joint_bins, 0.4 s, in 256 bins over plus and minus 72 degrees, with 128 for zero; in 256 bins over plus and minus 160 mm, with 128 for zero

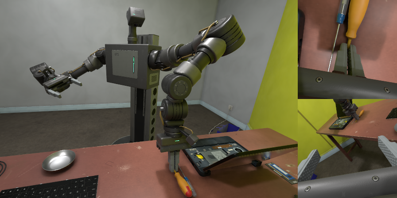R joints 44 37 -32 111 -60 24 -103, 466 -71 199, -9 98 -17, 95 3 -32, 110. L joints -58 126 22 112 -47 -10 5, 457 500 14, 15 16 -97, 73 -68 0, 4. Torso joints 569. Camera 835 606 389, -82 -48 -32, -52 85 5

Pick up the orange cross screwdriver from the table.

128 128 128 128 128 128 128 161 144 124 126 133 122 135 124 0 128
